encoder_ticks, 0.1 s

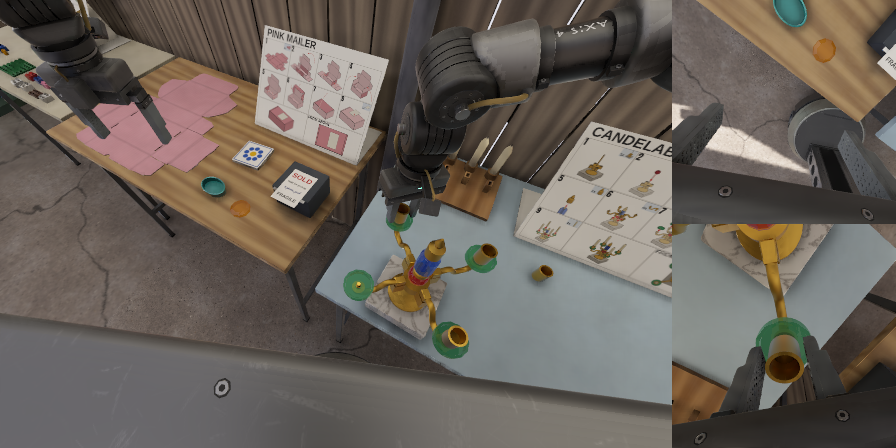R joints 107 12 -110 112 -69 10 166, 456 -86 177, 0 0 -100, -39 92 0, 37. L joints -36 134 37 108 -70 29 140, 474 422 314, 0 0 -100, 0 -100 0, 110. Torso joints 712. Base. Camera 119 9 634, 54 7 -84, 12 -99 0
3269,2182,799,3320,1264,2162,3934,37,1633,3570,2464,3271,1247,2382,3636,110,712,0,0,2048

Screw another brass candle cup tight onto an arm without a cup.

3271,2182,797,3325,1266,2156,3910,44,1633,3569,2464,3271,1247,2382,3636,110,712,0,0,2048
